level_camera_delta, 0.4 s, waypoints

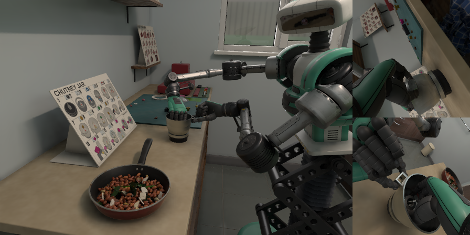R 22 386 1018, -6 100 -2, 40 1 -92, 17, tips 14 25 124, 15 71 125, 6 43 67, -10 40 59, -21 39 54. L 89 352 1033, -92 30 -25, 26 0 -97, 12, tips 15 -28 124, 15 -65 125, 7 -45 63, -10 -43 56, -22 -41 51. Base. Camera 1244, 1 32 95, 100 -3 0

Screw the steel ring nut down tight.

R501502500499593500485t503517496i502484496m500501497r500501497l500500498 L500500500500500500488t506464484i507535484m500500500r500500500l500500500 B500500500
